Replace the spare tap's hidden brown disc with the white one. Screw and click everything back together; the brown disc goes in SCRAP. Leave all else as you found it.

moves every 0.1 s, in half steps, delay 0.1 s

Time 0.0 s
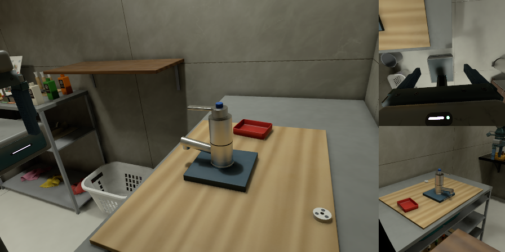C524 R427535322500600500459500409110e365428362

hold
B500500503
B501500512
B501500526
R501500502 B502500539
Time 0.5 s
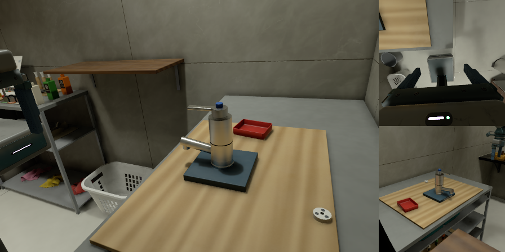C524 R428535323500600500460500408110e365428362

B502500550
R501500502 B503500558
R501500502 B503500566
B504500572
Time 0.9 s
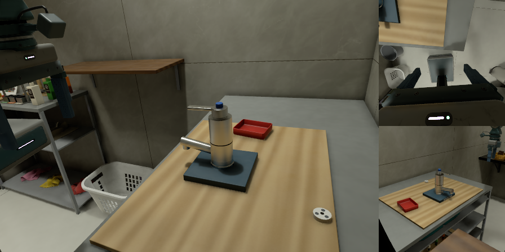C524 R437535341500600500476500403110e369428368

B504500576
B504500578
B503500577
B503500575
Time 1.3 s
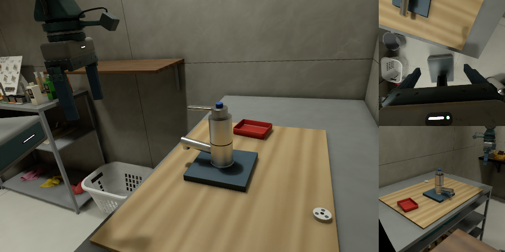C524 R445535367500600500498500400110e372428377

B504500571
B504500564
B503500556
B502500546
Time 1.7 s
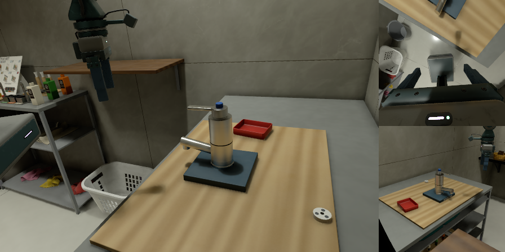C524 R447535389500600500517500401110e374428387

B501500535
R501500497 B501500522
B501500509
R501500497 B502500497
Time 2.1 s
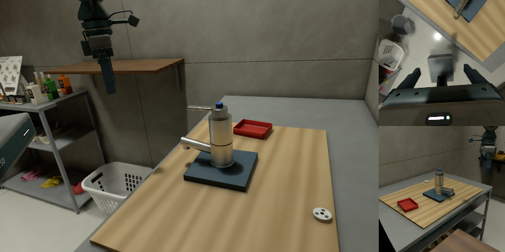C524 R446535403500600500528499404110e373428392

B506500484
B512500471
B517499460
R503502498 B521499451
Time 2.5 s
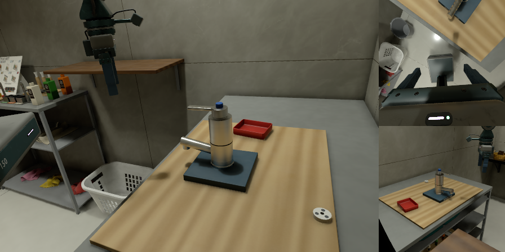C524 R450535397500600500523499403110e376428391

R501500497 B525499443
B529498436
B531498429
R501500497 B533498425
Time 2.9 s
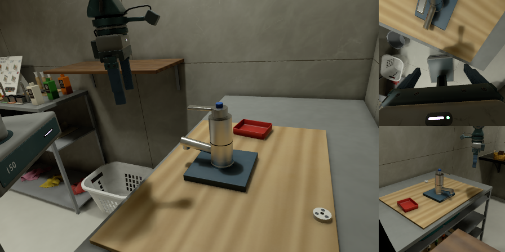C524 R462535377500600500505500400110e388428385

B533498424
B534498423
B533498424
B531498428
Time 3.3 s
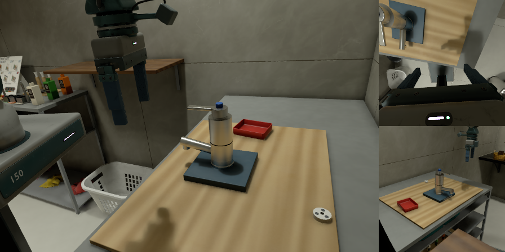C524 R472535349500600500482500402110e401428374

B529498433
B526498441
B522499450
B518499461
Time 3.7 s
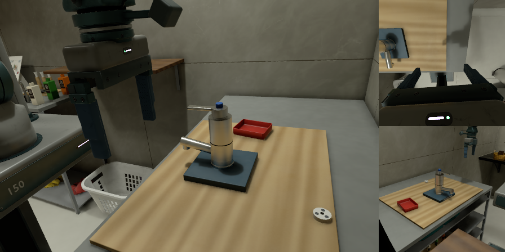C524 R475535323500600500463500407110e411428362

R499500503 B513499471
B508499482
B503499493
R499498503
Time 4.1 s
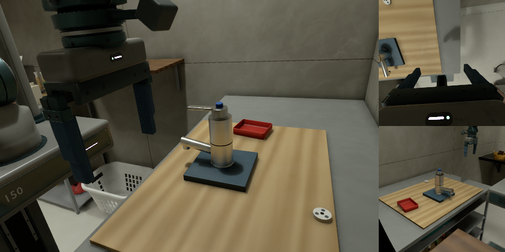C524 R475535314500600500456500410110e415428356

hold
hold
hold
R505500513500500500460 B500500500
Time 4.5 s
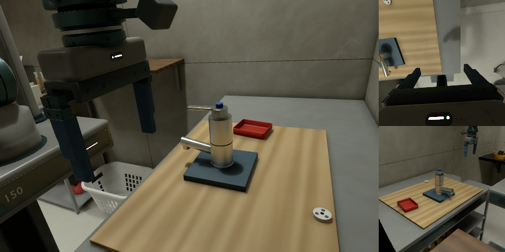C524 R475535314500600500456500410110e415428356

R514498531500500500460
R525498553500500500467
R531498568
R538498582500498500500
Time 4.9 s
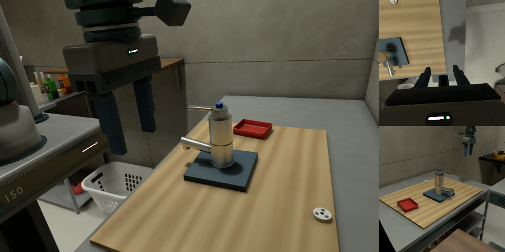C524 R478535320500600500456500410056e415428358

R541496592
R543496595
R544498597
R545498594500498500500
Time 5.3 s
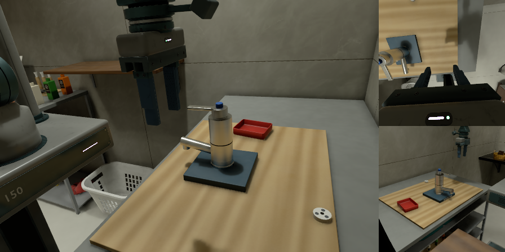C524 R487534340500600499457499410056e417428362

R545498594
R543498595
R543496595502498499500
R543496595
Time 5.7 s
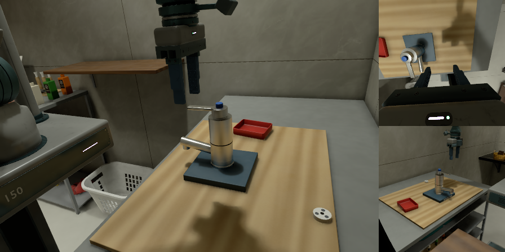C524 R496534360500600499457499410056e422429367

R542498594
R539498584
R533498571
R523498549
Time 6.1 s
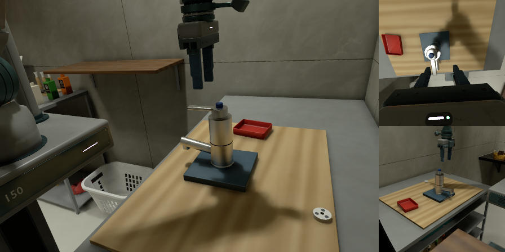C524 R506533382500600499458500409056e429432372

R514500531501498502500
R506500515
R502500503502500499500
hold
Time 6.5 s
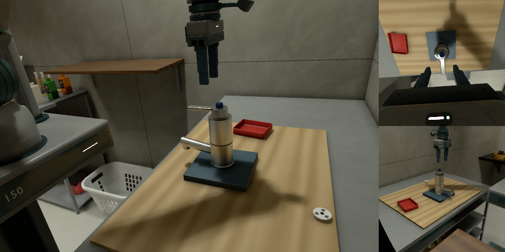C524 R509533388499600500459500409056e433434374

hold
hold
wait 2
R507510496
R515522491
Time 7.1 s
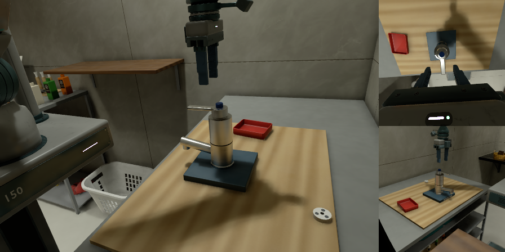C524 R509533388500600500459500409056e432434374

R521538488
R521548488
R514552492
R507552496
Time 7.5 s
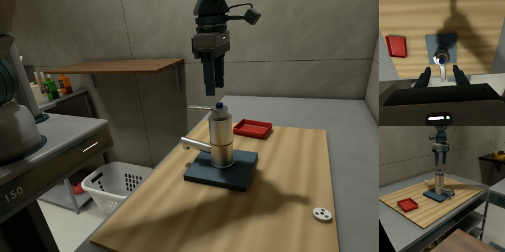C524 R513541386500600500459500409056e438437374

R503548498
R500540500
R500530500
R499520498
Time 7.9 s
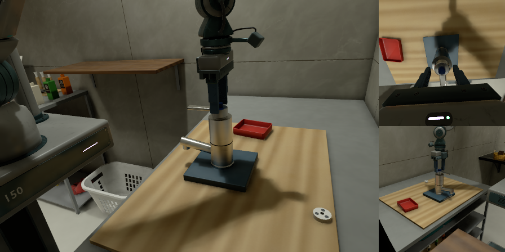C524 R514551386500600500459500409056e444441374

hold
R500502500
R500500500500502500460
R500500500500502500460
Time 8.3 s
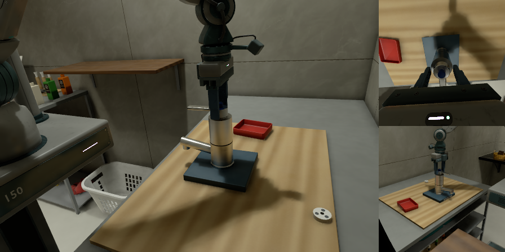C524 R514554385500600500459500409056e445442374

R500500500500500500461
hold
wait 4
R500492500
R500486500
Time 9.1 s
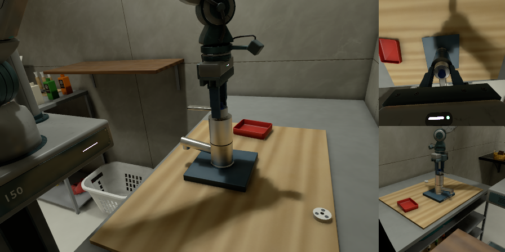C524 R514554385500600500458500409039e445442374

R500480500
R500470500
R498466501
R500460504
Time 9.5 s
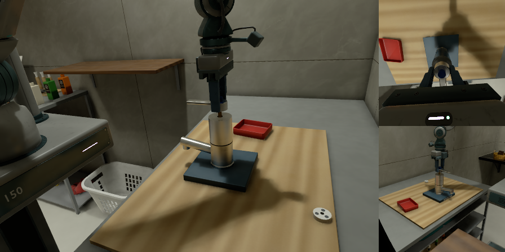C524 R514550385500600500458500409039e443441374

R500462516
R500472531
R502492555
R506510576
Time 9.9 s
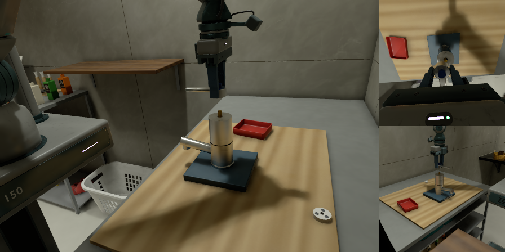C524 R514542390500600500458500409039e440439375

R506532580
R505546574
R503564563
R502578555
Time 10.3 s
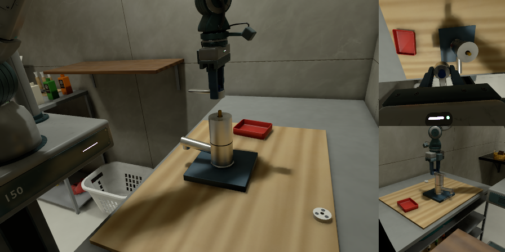C524 R515550407500600500458500409039e445443382

R504586549
R502588543
R502590534
R501590525
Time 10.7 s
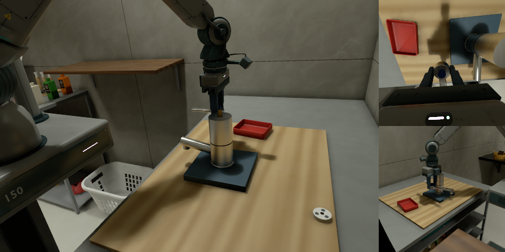C524 R516569417500600500458500409039e454452390

R499582514
R499570505
R499550503
R500532500
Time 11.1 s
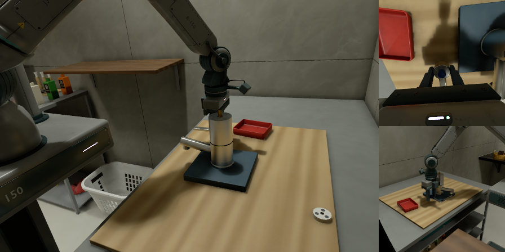C524 R516586420500600500458500409039e461462395

R500514500
hold
hold
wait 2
R499502498
